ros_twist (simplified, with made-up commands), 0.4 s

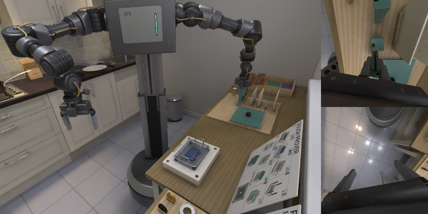R 490 -258 1003, 0 0 -100, 0 100 0, 110. L -127 689 852, 0 0 -100, 71 71 0, 20. Base. Camera 1103 129 1413, -88 -5 -47, -3 100 -6

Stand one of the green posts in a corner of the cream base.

right_twist: {linear: {x: 0.000, y: 0.000, z: 0.000}, angular: {x: 0.00, y: 0.00, z: 0.00}}
right_gripper: {position: 0.110}
left_twist: {linear: {x: 0.002, y: 0.000, z: 0.025}, angular: {x: 0.00, y: 0.00, z: 0.00}}
left_gripper: {position: 0.009}
cmd_vel: {linear: {x: 0.000, y: 0.000}, angular: {z: 0.000}}
